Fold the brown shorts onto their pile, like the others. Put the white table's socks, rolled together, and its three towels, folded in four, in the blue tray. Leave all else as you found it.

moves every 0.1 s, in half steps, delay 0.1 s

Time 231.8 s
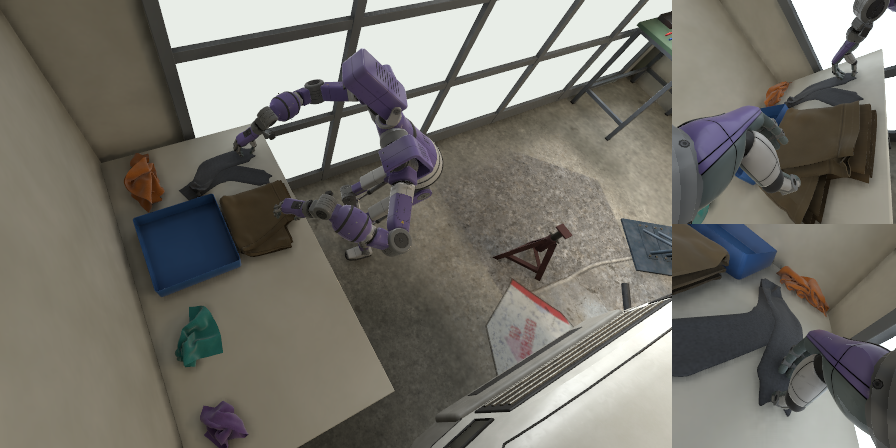C560 R448862534499600499407498464029t515525624i521569625m504569626r488570621e524818598 L500824435484599505593517468051t515486624i521420626m504420626r488419622e598799399

R500508500t500502500i500498500m500498500r500498500
Rt501508498i500496499m500497499r500494500
R504508502t502518495i500491497m500495498
Rt503528490i499485495m500492497r500496500
R503504504t503527488i499484495m500492497r500498500
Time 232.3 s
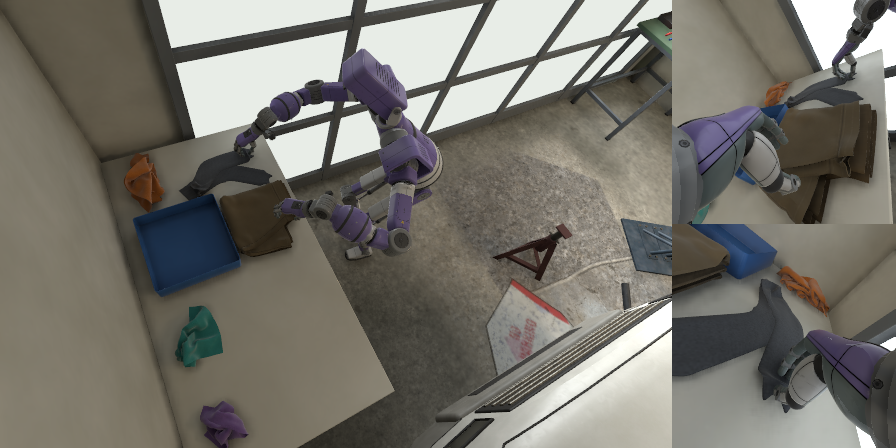C560 R448862534498600499407498464010t516538621i521562623m504564623r488564621e524818598 L500824435484599505593517468051t515486624i521420626m504420626r488419622e598799399

R504504502i500488496m500493498r500498500
R504504502t502516493i500487496r500497500
R504506502t503515493i499485495m500496500r500496500
R504506502t503516492m501495499r500496500
Rt503517492i499483494m501494499r500497500
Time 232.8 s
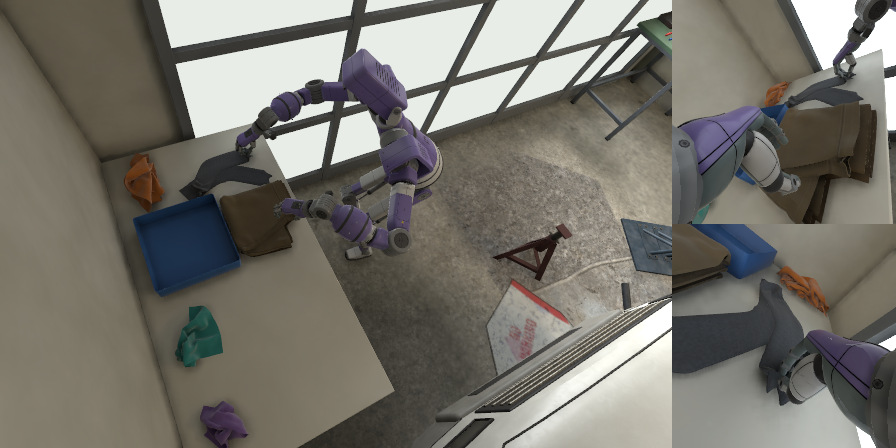C560 R449862534498600499407498464000t516548618i520560624m504557622r488559622e525818598 L500824435484599505593517468051t515486624i521420626m504420626r488419622e598799399

R503508504t503518491i500482493r500497500
R504508504m500494498
R505508503t503519490i499481493m500493498r500497500
R505508503
R505508503i499480492m500493497
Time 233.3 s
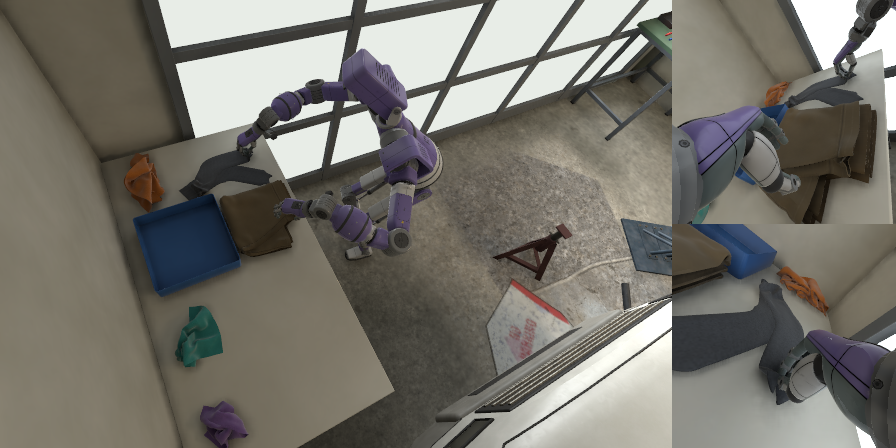C560 R450862535498600499407498464000t516548619i521559625m504556624r488555622e525818599 L500824435484599505593517468051t515486624i521420626m504420626r488419622e598799399

Rt503521489i500480492m500493497r500499500
Rt503521489r500499500
Ri496480492m501493497r500499500
Rt502522488r500498500
R502508501i496479491m501493497
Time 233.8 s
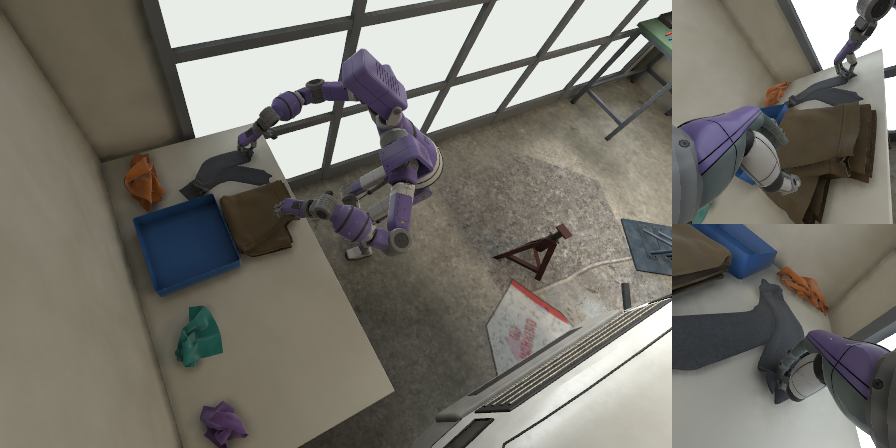C560 R450862534498600498407497464000t516548620i520559625m504554623r488553622e525818599 L500824435484599505593517468051t515486624i521420626m504420626r488419622e598799399

R500508504503500499500t503522488
Ri502478491
hold
hold
R500506500t502523487i501477490m500493497r500499500
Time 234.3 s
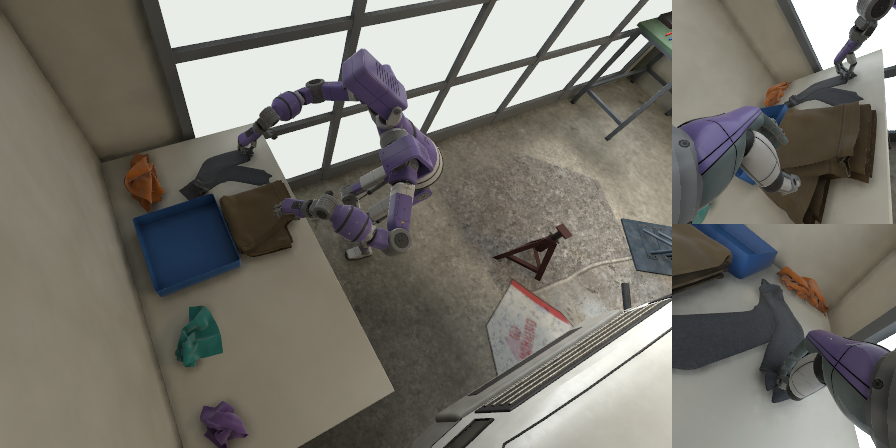C560 R450862535498600499407497464000t518548620i519559626m504553624r488552622e525818599 L500824435484599505593517468051t515486624i521420626m504420626r488419622e598799399

R498494499i500477490
R496478500501502498500
R492458498501504498500
R489444495501504498500t500523487m501495498r500499500
R488440492501506498500i495477490
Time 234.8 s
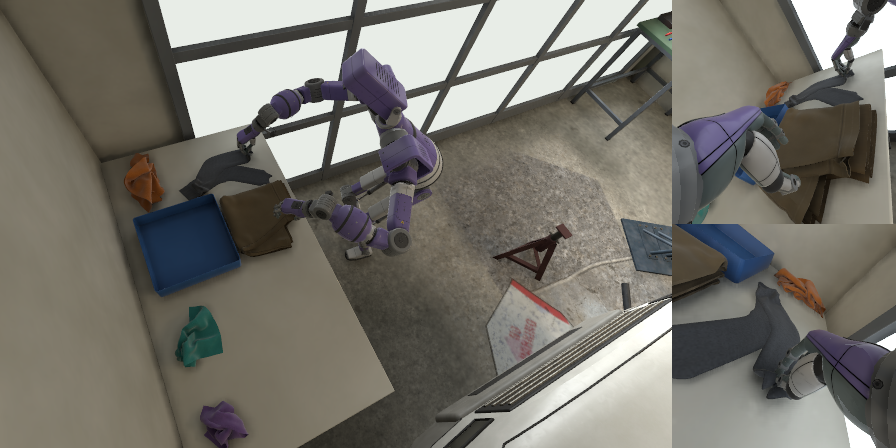C560 R449854535499600500406499466000t518553619i525558626m504548622r488551622e523815598 L500824435484599505593517468051t515486624i521420626m504420626r488419622e598799399

R487440491502506496500
R486444488501508498500i495477490m500496498r500499500
R486444484501510498500t503517490
R489446477500512500500
R490446471500512500500r500499500
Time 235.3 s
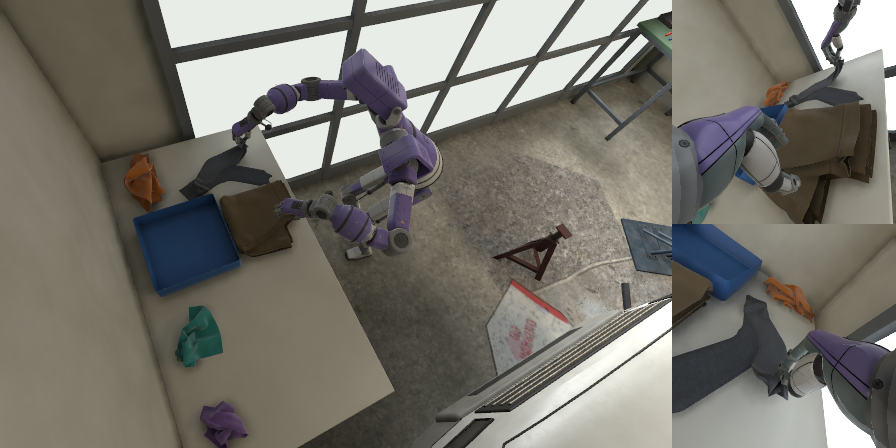C560 R446841532501600500404501473000t515557617i523554625m504548622r488549622e519810593 L500824435484599505593517468051t515486624i521420626m504420626r488419622e598799399

R492450467500510500500
R494452463502510501500e482468464
R498456459502512501500m501496498
R502458456500514500500
R511472452500516500500
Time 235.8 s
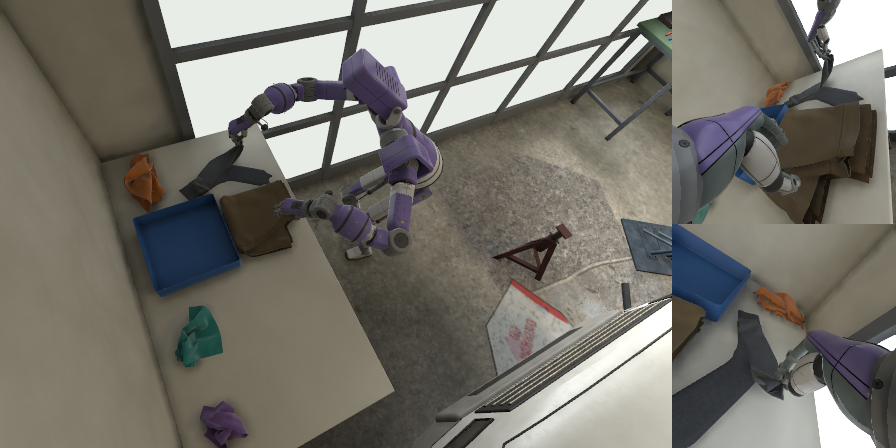C560 R444828522500600501402501483000t515557617i523554625m504548622r488549622e514803584 L500824435484599505593517468051t515486624i521420626m504420626r488419622e598799399

R518484451500518500500
R528502453500520500500
R534518459500520500500
R538530463500518500500
R537534465500518500500
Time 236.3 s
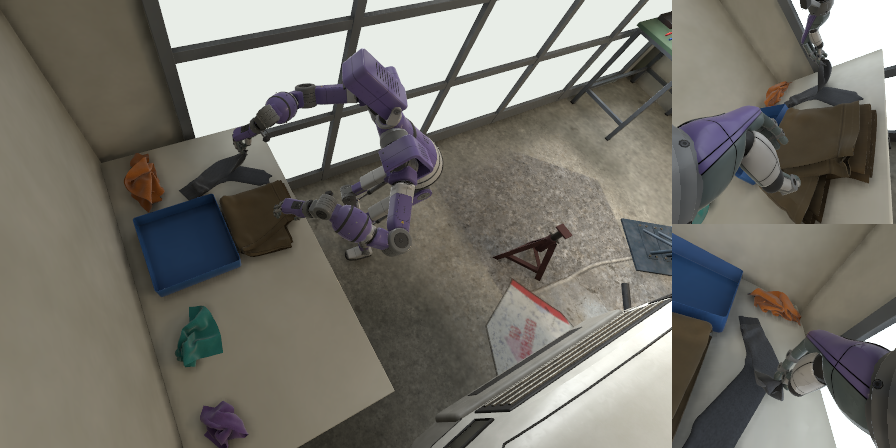C560 R451828510501600500400501500000t515557617i523554625m504548622r488549622e512802573 L500824435484599505593517468051t515486624i521420626m504420626r488419622e598799399

R537538469500518500500
R535540475500518500500
R537546480500514500500
R535548484500510500500e508524493
R534550490
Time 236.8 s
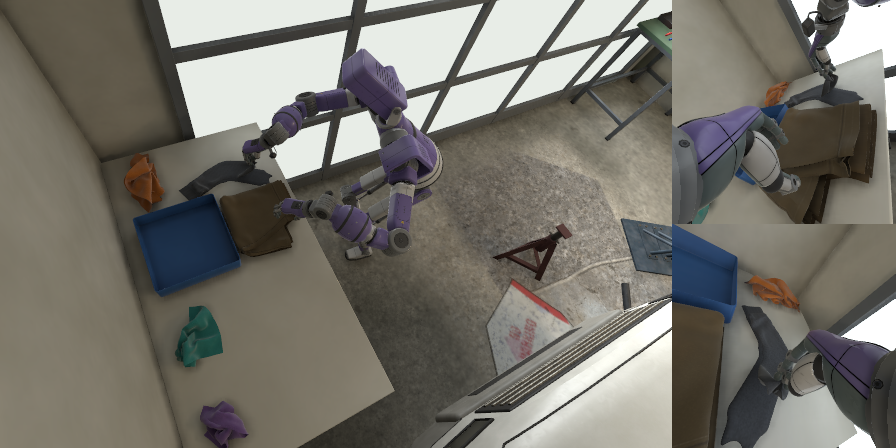C560 R461839503500600500401500515000t515557617i523553625m504548622r488549622e515810567 L500824435484599505593517468051t515486624i521420626m504420626r488419622e598799399

R533550492501504498500
R533552496501504498500
R530552497500504500500
R528554503500504500500
R526552506500504500500
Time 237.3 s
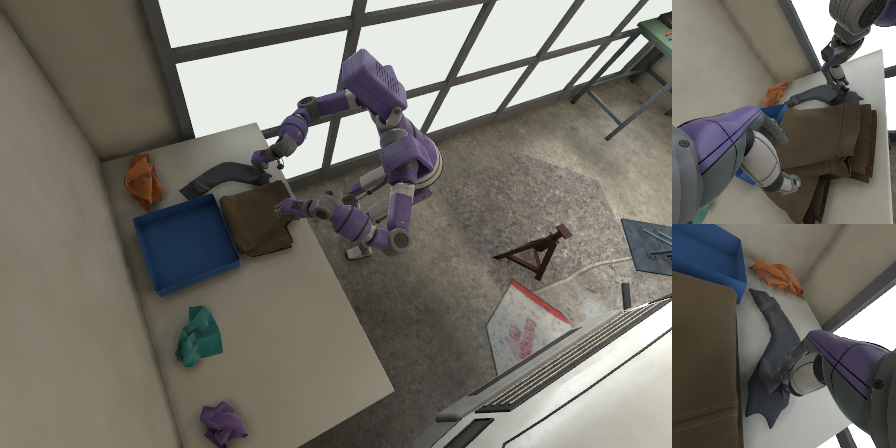C560 R469852502501600500402500518000t515557617i523553625m504548622r488549622e517816568 L500824435484599505593517468051t515486624i521420626m504420626r488419622e598799399

R521540506500504500500
R513526504
R505514503
hold
hold
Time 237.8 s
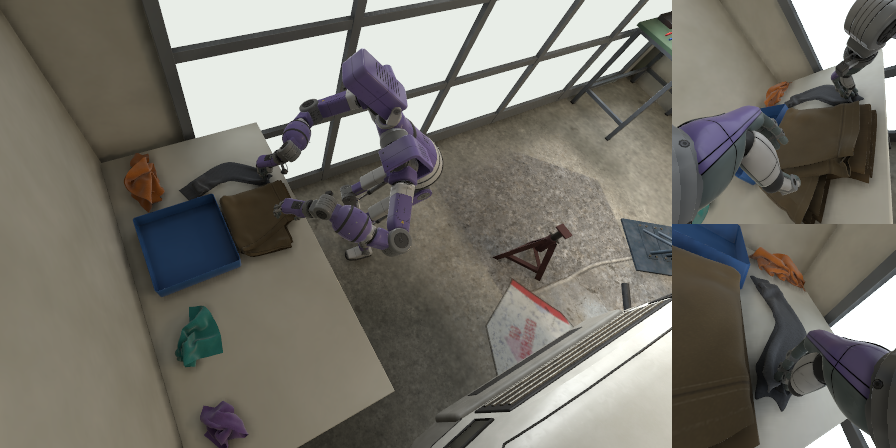C560 R472859503500600500402500520000t515557617i523553625m504548622r488549622e520822569 L500824435484599505593517468051t515486624i521420626m504420626r488419622e598799399

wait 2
R500500500t504514491
Rt503507496i497486493m500499499r500502500
Rt501489504i498497498m500507502r500508500
R500498500t501481507i499502500m500508503r500508500
Rt501472508i498509501m500512503r500510500
R500496500t501472509i499506501m500512504r500504500
R499496502t501462508i498511500m500516503r500507500
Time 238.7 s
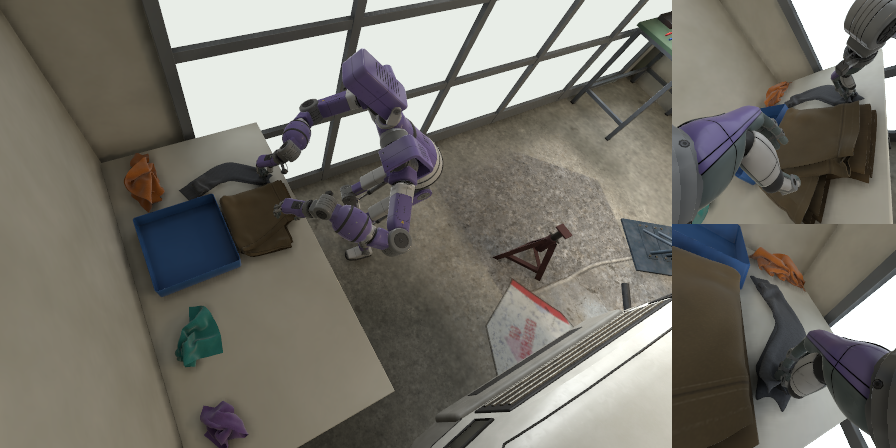C560 R472859503501600500402500520001t516542622i522559625m504556624r488560621e520822569 L500824435484599505593517468051t515486624i521420626m504420626r488419622e598799399

R497496501t500480503i498506500m501512502r500502500
R497496501t500495500i497509500m501513501r500506500
R498494499t499504499i498507500m501510500
R498494499t499499499i499509500m500510499r500509500
Rt500494499i501507500m499504499r500510500
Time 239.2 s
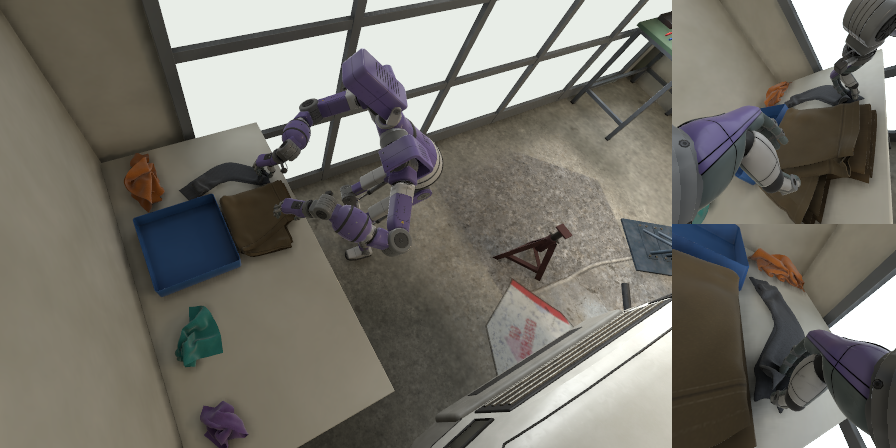C560 R472857503501600500402500520032t515525625i519571625m505574626r488566621e520821569 L500824435484599505593517468051t515486624i521420626m504420626r488419622e598799399

Rt500494500i502503500m499500500
hold
hold
R500510500499502502500e500498504
R499520502
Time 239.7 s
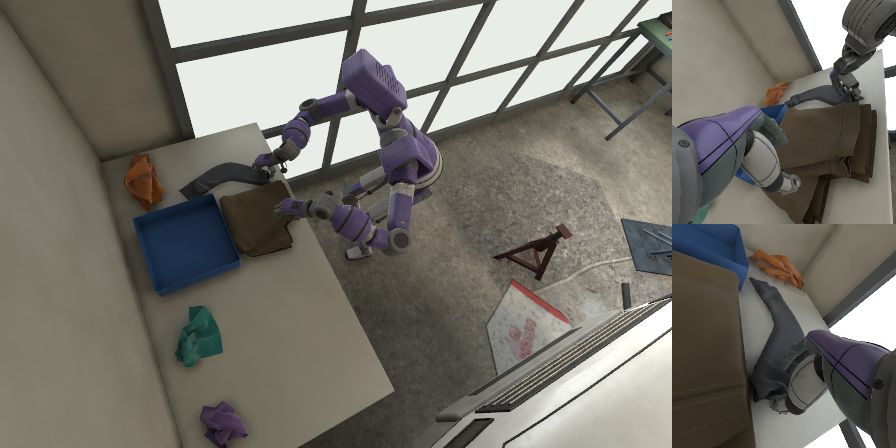C560 R472858503500600500402500521042t515519624i521575625m504575625r488575622e520821569 L500824435484599505593517468051t515486624i521420626m504420626r488419622e598799399

R499516502
hold
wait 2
R500502500
R500504500
R500506500500498500500
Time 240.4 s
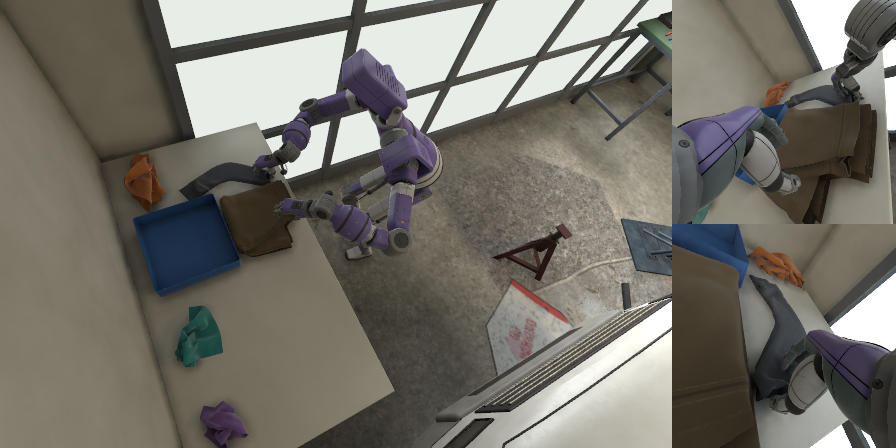C560 R472860503500600500402500521042t515519624i521575625m504575625r488575622e520822570 L500824435484599505593517468051t515486624i521420626m504420626r488419622e598799399

R500508500
R500508500
R500508500
hold
hold
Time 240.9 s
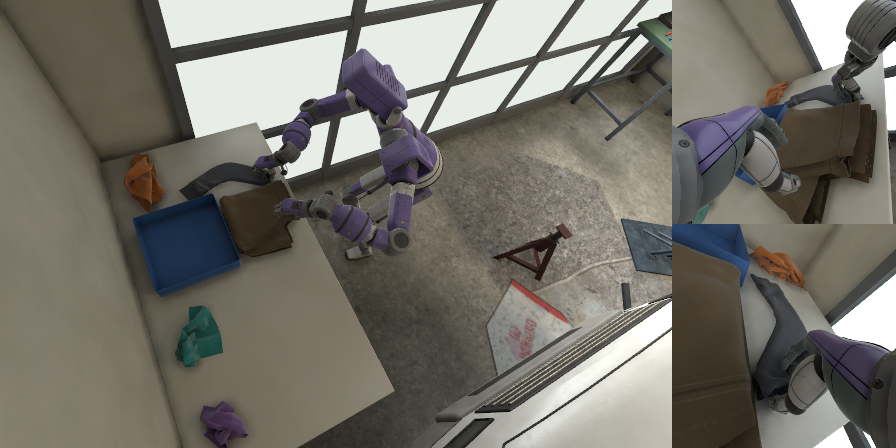C560 R472861503499600500402499520041t515519624i521575625m504575625r488575622e521822570 L500824435484599505593517468051t515486624i521420626m504420626r488419622e598799399

Rt500502500r500497500
R500508500t500507499i500498500m500499500r500495500
Rt500502500i500500501r500499500
Rt500502500i500496500m500496500r500498500
R500506500t501511498i500493499r500497500
Rt502526493i500486497m500493499
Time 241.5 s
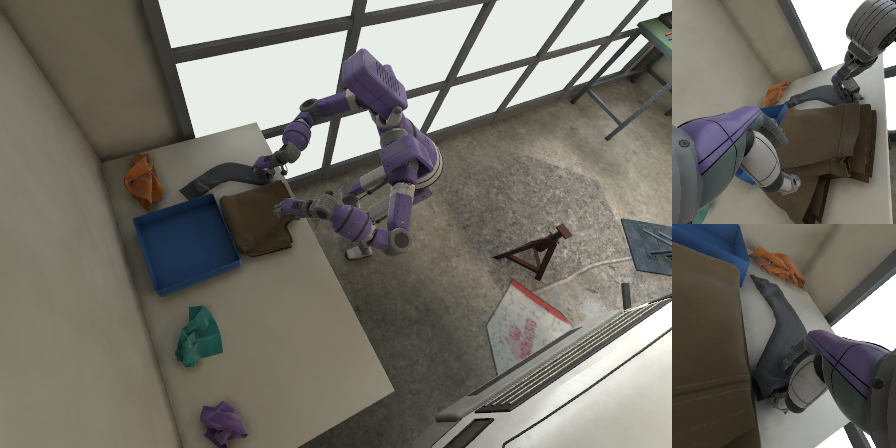C560 R471861503499600500402499520034t515523624i521573625m504572625r488572622e521822570 L500824435484599505593517468051t515486624i521420626m504420626r488419622e598799399

R500508500t504534487i499481495m500490498r500497500
Rt503524490i499485496m500491498r500496500
Rt501508497i500492498r500495500
Rt500501501i500495500m500498501r500495500
Rt499497502i500497500m500500501r500496500
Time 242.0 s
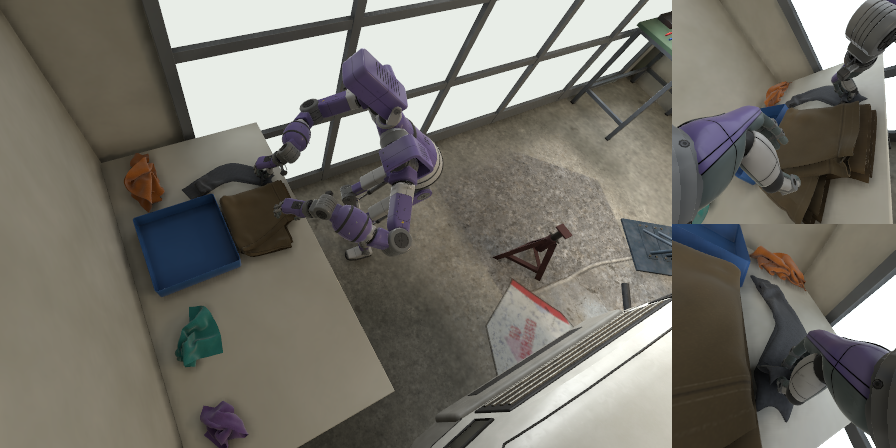C560 R471862503499600500402499520002t517546619i521562623m504563623r488565621e521822570 L500824435484599505593517468051t515486624i521420626m504420626r488419622e598799399

R499508502t499495503i500498500r500496500
Rt499496502m500500501
Rt499493502i500501501m500501501r500501500
Rt499490503i500504502m500503502r500504500
Rt499489503i501506502m500504502r500506500
Rt500491501m500505501r500504500
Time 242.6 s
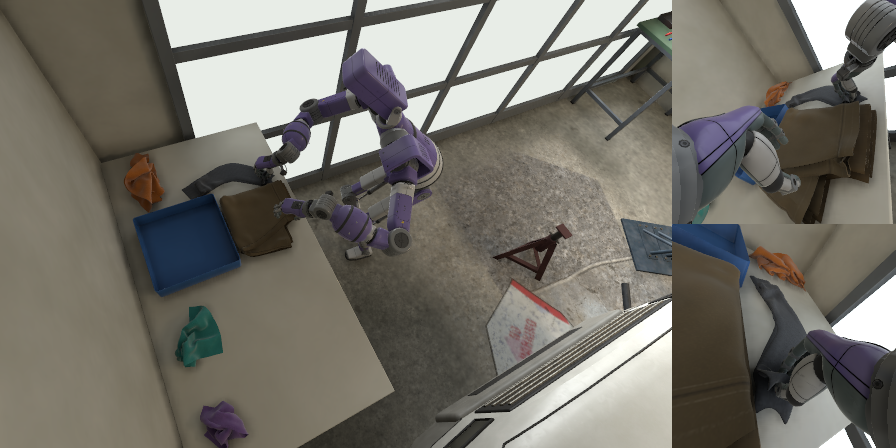C560 R471862503499600500402499520012t515534624i520561624m504562624r488563621e521822570 L500824435484599505593517468051t515486624i521420626m504420626r488419622e598799399

R500508500t500493500i501507501m500505501
Rt500494500i500507501m500505502
R499506502i500507501
Rt500499500i500504501m500502501r500497500
Rt501511498i500496500m500499500r500495500
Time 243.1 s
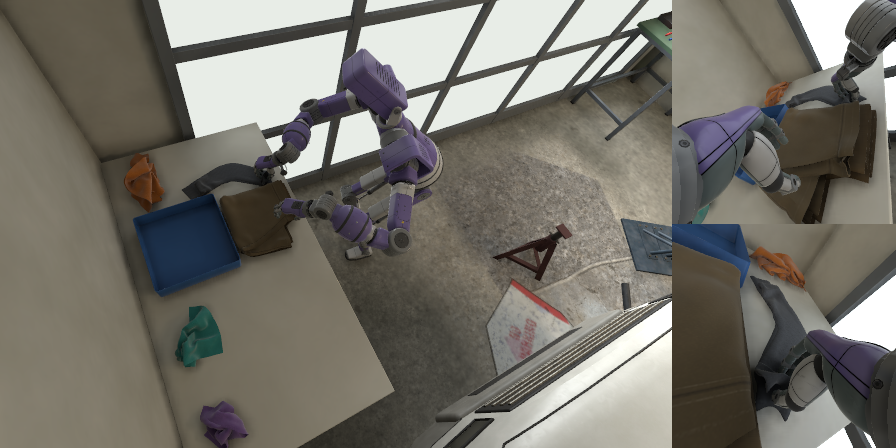C560 R471861503499600500402499520024t515526624i521565625m504565625r488566622e521822570 L500824435484599505593517468051t515486624i521420626m504420626r488419622e598799399

Rt500501501i500501501m500500501r500499500
R499508502t500502500i500499500r500499500
Rt501513496i500492498m500496499r500497500
Rt503526490i499486495m500492497r500496500
Rt503529487i499484494m500491497r500496500
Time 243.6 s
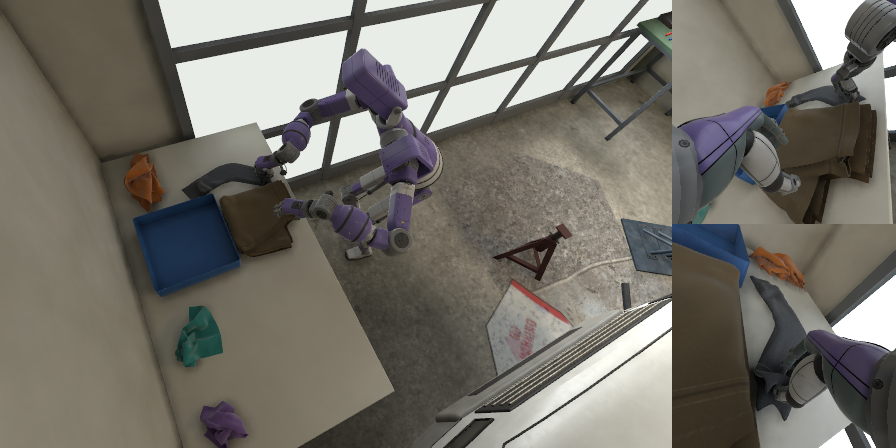C560 R471862504499600500402499520007t516538622i521559624m504561624r488561622e521822570 L500824435484599505593517468051t515486624i521420626m504420626r488419622e598799399

Rt502521490
R499506502t503522489i500486495m501494498r500498500
Rt503523488i500485494m501493498r500498500
Rt503524488i500484494m500492498r500498500
R497508501r500498500
Rt503525487i499483493m500492497r500498500
Rt503526487i498483493m501492497r500498500
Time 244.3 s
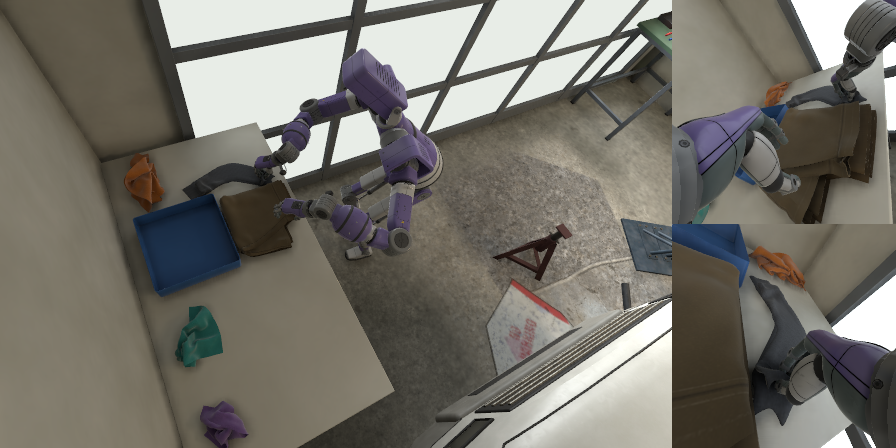C560 R470862504499600500402499520001t517541621i522557624m504557624r488556622e521822570 L500824435484599505593517468051t515486624i521420626m504420626r488419622e598799399

R499506502
Ri499482493m501492497
R499508502m500491497r500499500
Rt503527486
Ri498482492r500499500
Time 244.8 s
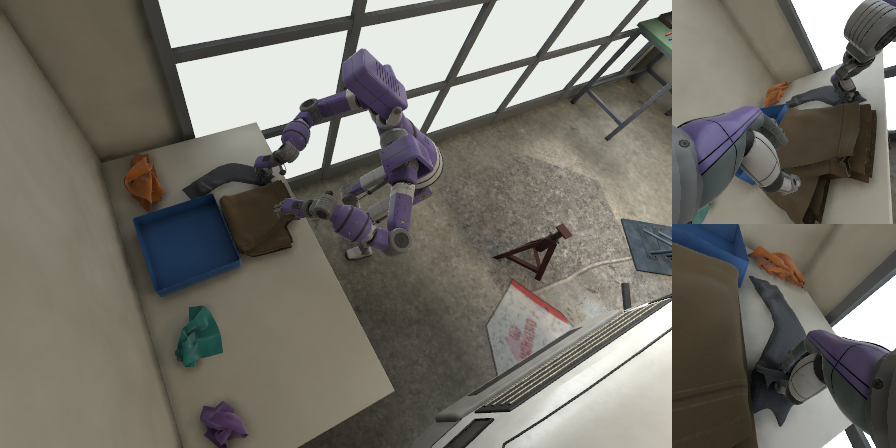C560 R470862504499600500402499520001t517541622i522557624m504556624r488554622e521822570 L500824435484599505593517468051t515486624i521420626m504420626r488419622e598799399

Rt502529485i497482492m501491496r500499500
Rt502529485r500499500
Ri497481492r500499500
R502508501m501491496
hold
R501506503r500499500
R499496502t504529485
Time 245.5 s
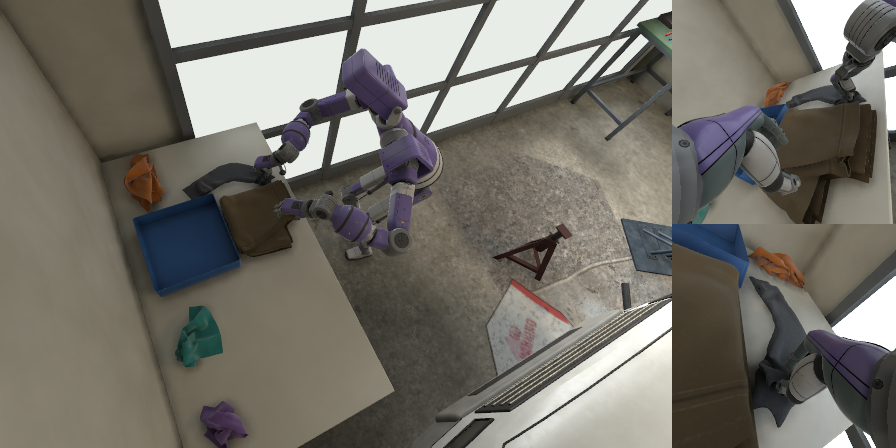C560 R470861504499600500402499520000t515541622i517557625m504555624r488552622e520822570 L500824435484599505593517468051t515486624i521420626m504420626r488419622e598799399

R496486503
R495478502501502498500i503480491
R496476500
R498484499
hold
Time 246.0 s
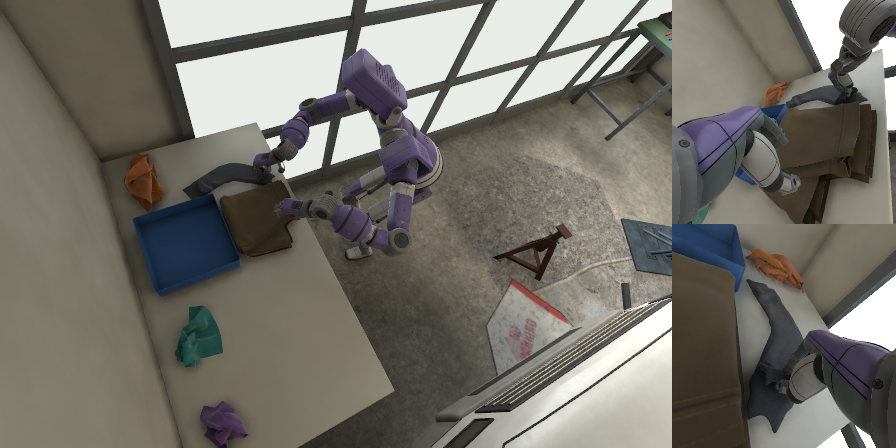C560 R469857504500600500402500521000t515542622i516557625m504555624r488552622e520820569 L500824435484599505593517468051t515486624i521420626m504420626r488419622e598799399

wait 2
R500502500t504523489i503483494m500493497
R500506500t503520491i503485494
R502508501t502514495i503488496m500496499r500502500
R503506499500498500500t500503499i503496499m501501500r500506500
R503502499t499491501i502505500m501507500r500511500
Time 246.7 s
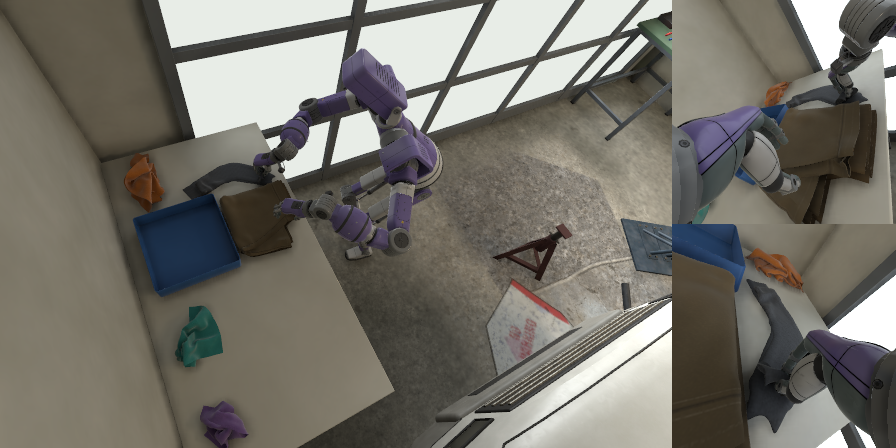C560 R469858504500600500402500521000t516541623i519557625m503555625r488552622e520820569 L500824435484599505593517468051t515486624i521420626m504420626r488419622e598799399

R504502497501500503500t499493501i501502500m500504500r500506500
R505502498t499487501i500508500m500508500r500508500
R506502496501500503500t500495501i500504500m500503501r500503500
R505500498501500503500t500492500i500508500m500507500r500508500
R508500497t500498500i500503500m500503500r500503500
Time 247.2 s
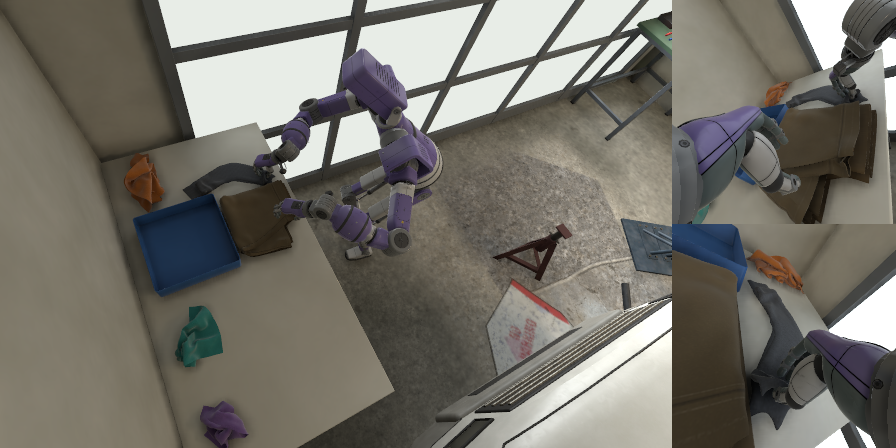C560 R470858503498600501402498520020t515529624i521564625m504564625r488564622e520821569 L500824435484599505593517468051t515486624i521420626m504420626r488419622e598799399

Rt500494500i500506500m500506500r500506500
R504502497499500502500
hold
hold
hold
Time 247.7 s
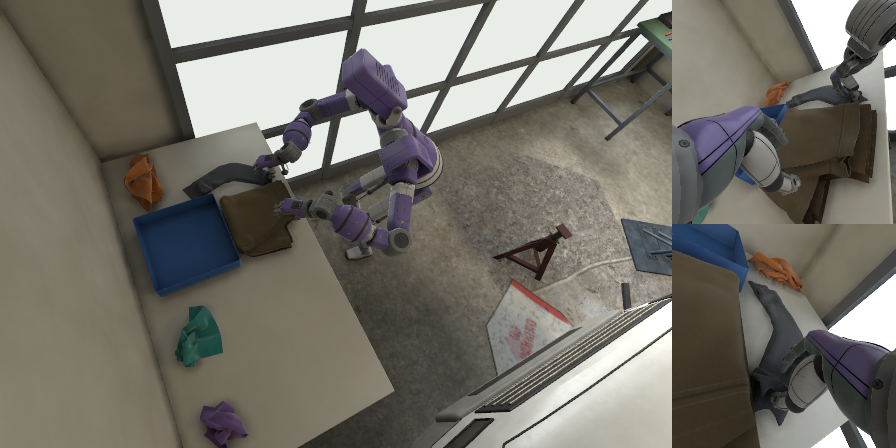C560 R472859503497600501402497520033t515523624i521571625m504571625r488571622e520822569 L500824435484599505593517468051t515486624i521420626m504420626r488419622e598799399

R500506500504500511500
R500512500505500518500
R501510498503498513500
R500504500502500505500
hold
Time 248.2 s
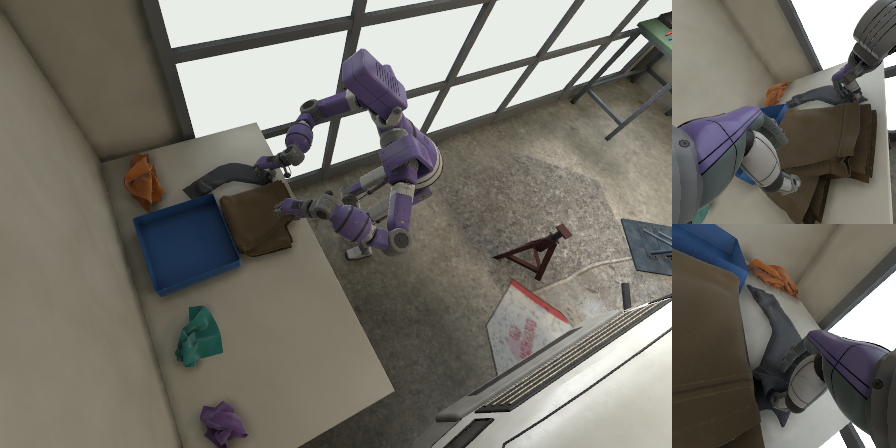C560 R471860503489599503403489520033t515523624i521571625m504571625r488571622e521823570 L500824435484599505593517468051t515486624i521420626m504420626r488419622e598799399

hold
hold
R500504500
R500506500497500501500
R500508500
R499508502
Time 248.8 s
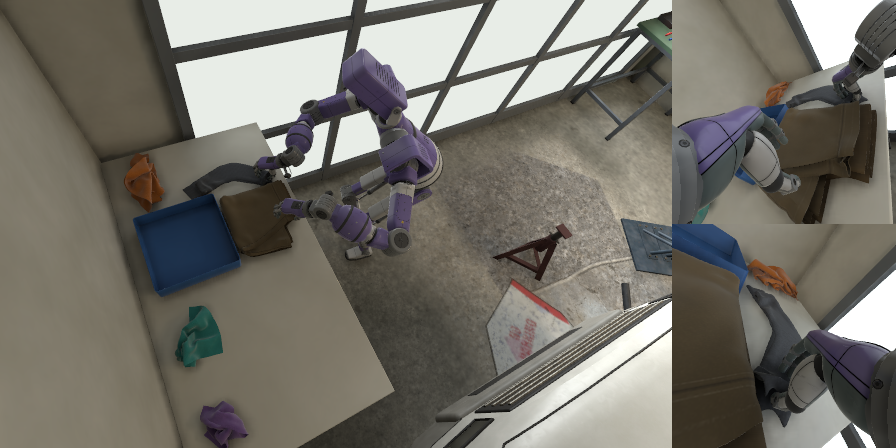C560 R471861503488599502403488520033t515523624i521571625m504571625r488571622e521823570 L500824435484599505593517468051t515486624i521420626m504420626r488419622e598799399

hold
R499508502
hold
R499510502t500502500i500498500m500498500r500498500
R497510501502500501500t501506500r500495500
R497508501t502517496i500492498m500495498
R497508501503500504500t503528491i499485496m500492497r500496500
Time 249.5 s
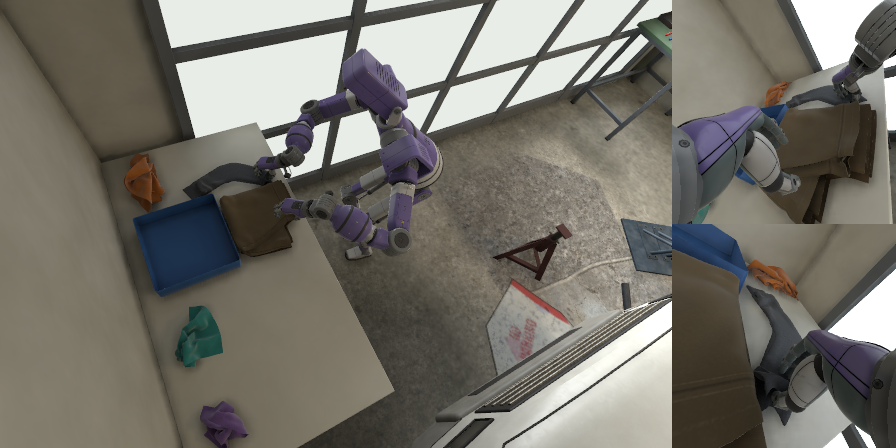C560 R471861503488599502403488520027t515527624i521569625m504569625r488568622e522824570 L500824435484599505593517468051t515486624i521420626m504420626r488419622e598799399

R496506503502500505500t503530487i499482494m500490496r500497500
R497502501t502521491i499486496m500491498r500496500
R497504501500500504500t502515493r500496500
R496506500t502516492i500486495m500494499r500496500
R495506502501500503500t502518491i500484494m501493498r500496500
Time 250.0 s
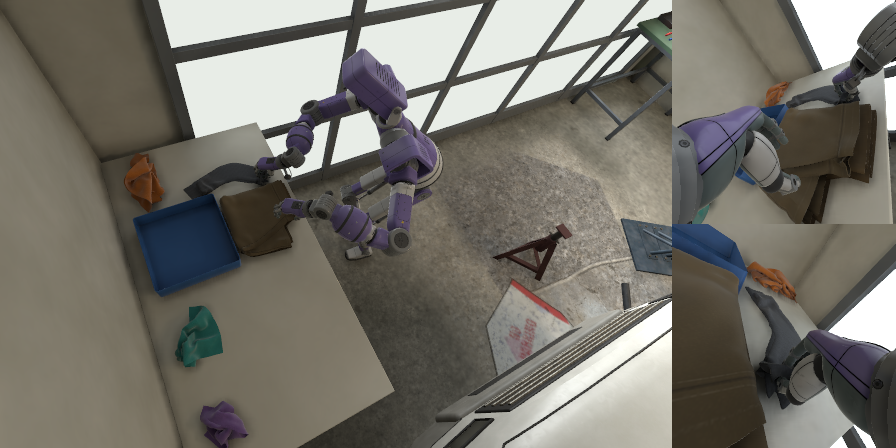C560 R470862503484599503403484520000t516545619i520560624m504560623r488562622e522824570 L500824435484599505593517468051t515486624i521420626m504420626r488419622e598799399

R495506502501500503500m501493498
R496506503503500504500t502519491i500483494m500493498r500497500
R496506503501500503500i500482494m500493498
R497508501501500503500t502520490m500492498r500498500
R497508501501500503500t502521489i498481493r500498500
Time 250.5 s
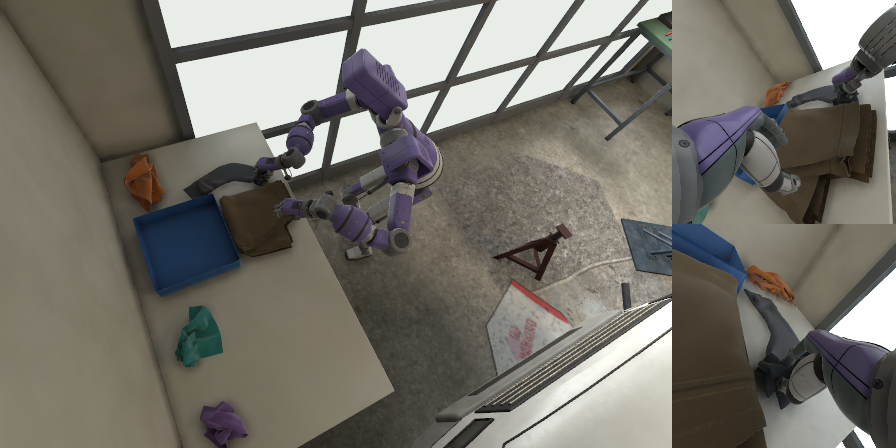C560 R469862503481598504404480520000t517545620i522560625m504558624r488557622e522824570 L500824435484599505593517468051t515486624i521420626m504420626r488419622e598799399

R497508501501500503500t502522489m500491497r500498500
R495508502501500503500i498481492r500498500
R495508502501500503500t502523488i498480492
R496508503m501491497r500499500
Rr500499500
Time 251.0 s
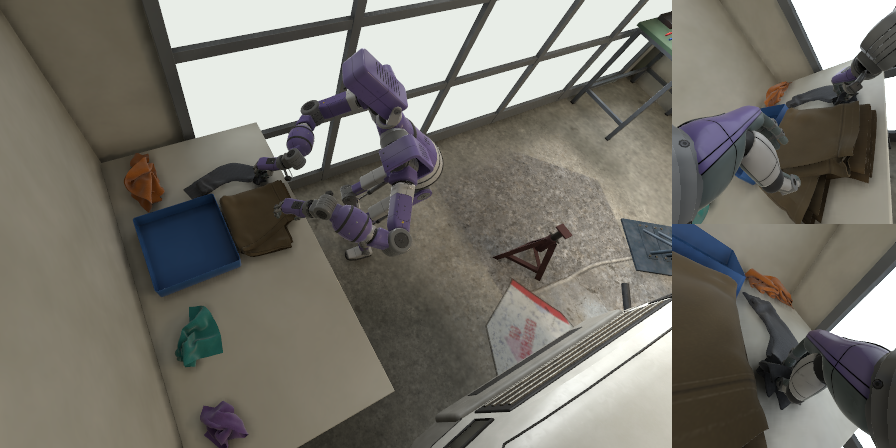C560 R468862503478597504405477520000t516545620i518561625m503557624r487555622e522825570 L500824435484599505593517468051t515486624i521420626m504420626r488419622e598799399

Rt503523488i501479492
Rr500499500
Rt504524487i502478491
Rm501491496r500499500
hold
Rt502525487
hold
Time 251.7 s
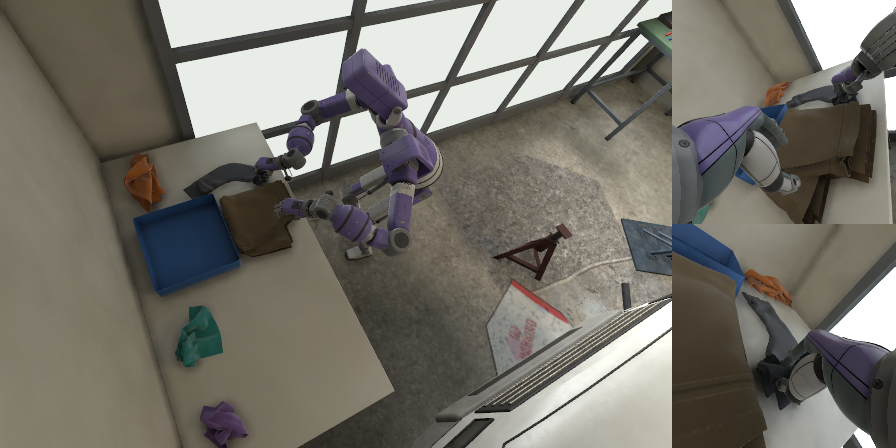C560 R468862504478597504405477520000t518545621i523560626m504557624r487554622e522825570 L500824435484599505593517468051t515486624i521420626m504420626r488419622e598799399

hold
R497504501500500496500r500499500
R497498501499500493500m500490496
R495492502498500490500
R495484502497502487500
R495478502497502487500t502525486i496478491
R496476500497500487500r500499500
